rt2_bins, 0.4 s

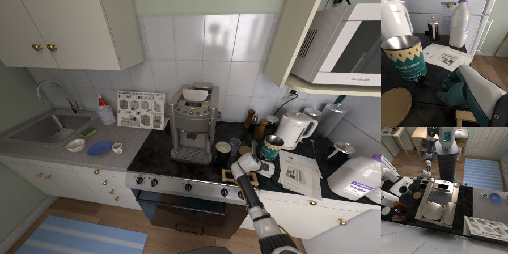R 450 -509 948, 48 -31 -82, -49 -87 4, 3, tips 18 33 124, 16 57 125, 6 45 63, -10 43 56, -22 42 51. Base. Camera 77 -20 1574, 79 -14 -60, -18 -98 0

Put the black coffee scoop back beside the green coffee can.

0 128 128 112 128 128 128 255 128 128 128 128 128 128 128 128 128 128 128 128 128 128 128 128 128 128
